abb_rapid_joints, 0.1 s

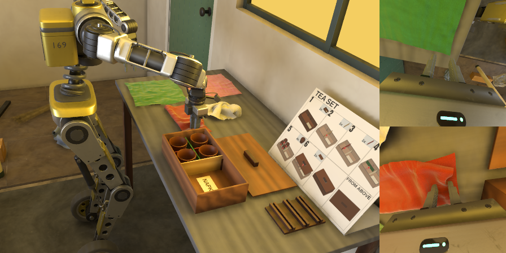R joints 82 41 -116 100 -103 60 56, 413 -190 14, 1 0 -100, 13 -99 0, 26. L joints 88 83 -120 142 64 -71 -25, 241 285 86, 0 0 -100, -100 -4 0, 32. Torso joints 435. Base. Camera -58 -1337 803, 31 79 -53, 94 -32 7
T_ROB_R: MoveAbsJ [82.0,41.1,-116.0,99.6,-102.8,60.2,56.0], vmax, fine, tool0;
T_ROB_R: g_MoveTo 25.6;
T_ROB_L: MoveAbsJ [87.8,83.3,-119.7,141.5,63.8,-71.0,-25.0], vmax, fine, tool0;
T_ROB_L: g_MoveTo 31.5;
Set_torso [435.1];
Set_base [0.0,0.0,0.0];

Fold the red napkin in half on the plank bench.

T_ROB_R: MoveAbsJ [81.9,41.4,-116.4,99.5,-103.2,60.2,55.9], vmax, fine, tool0;
T_ROB_R: g_MoveTo 31.6;
T_ROB_L: MoveAbsJ [87.9,83.2,-119.7,141.5,63.9,-71.0,-25.0], vmax, fine, tool0;
